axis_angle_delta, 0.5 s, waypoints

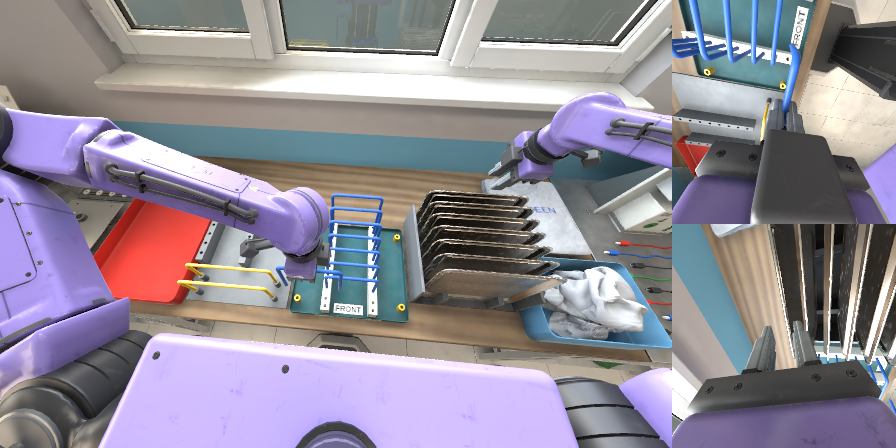R 545 -363 1115, 30 0 -95, -95 0 -30, 28. L 284 78 1064, 0 1 -100, -100 0 0, 8. Base. Head 5 58. Camera 119 5 1531, 53 5 -85, 9 -100 0

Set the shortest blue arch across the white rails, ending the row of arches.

right position: 0.5 -0.7 0.1; rotation: -0.53 -0.84 -0.14 0.7
left position: -0.4 -9.6 -4.8; rotation: -0.98 0.11 -0.17 1.6; gripper: 0.0
